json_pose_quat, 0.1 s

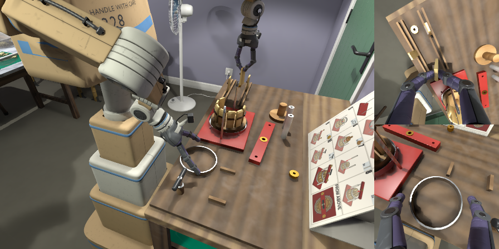R 357 -88 870, 61 20 -77, 32 -95 0, 126, tips 0 -75 146, 0 74 147. L 411 371 994, 1 0 -100, 92 -40 1, 2, tips 0 9 146, 0 -10 147. Base. Camera 516 -590 1394, -29 74 -61, 93 36 0
{"right": {"position": [0.357, -0.088, 0.870], "rotation": [0.055, -0.928, -0.152, -0.336], "gripper": 0.126, "thumb": [0.000, -0.075, 0.146], "index": [0.000, 0.074, 0.147]}, "left": {"position": [0.411, 0.371, 0.994], "rotation": [0.003, 0.837, 0.547, 0.006], "gripper": 0.002, "thumb": [0.000, 0.009, 0.146], "index": [0.000, -0.010, 0.147]}, "base": [0.000, 0.000, 0.000]}

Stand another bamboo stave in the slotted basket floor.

{"left": {"position": [0.390, 0.316, 1.004], "rotation": [0.001, 0.894, 0.449, 0.000], "gripper": 0.000, "thumb": [0.000, -0.010, 0.136], "index": [0.000, 0.018, 0.131]}}
